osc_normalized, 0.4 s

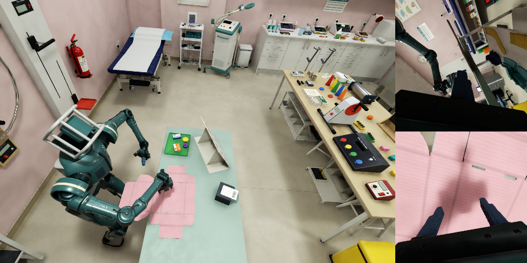R 494 5 834, 1 13 -99, 86 50 8, 77. L 276 234 801, 23 -97 -3, 63 17 -76, 0. Base. Camera 662 -680 2116, 2 71 -70, 100 5 7

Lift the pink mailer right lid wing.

[0.128, -0.181, 0.053, 0.515, 0.209, -0.363, -0.65, 0.000, 0.000, 0.000, 0.000, 0.000, 0.000, 1.00, 0.000, 0.000, 0.000]
